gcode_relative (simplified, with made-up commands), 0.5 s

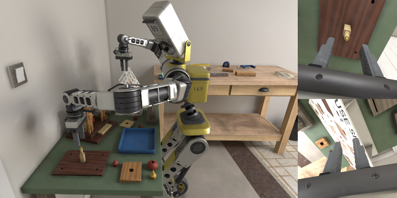R 367 -320 308, 0 0 -100, 96 -29 0, 22. L 495 294 136, 0 0 -100, 1 100 0, 48. Base. Camera 171 997 633, 2 -92 -39, -100 -2 0

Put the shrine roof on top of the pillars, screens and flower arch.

T1 G91 G1 X0.0 Y-0.2 Z0.4
T2 G91 G1 X1.7 Y-1.0 Z-42.4 A0.0 B0.0 C0.5 S48.1
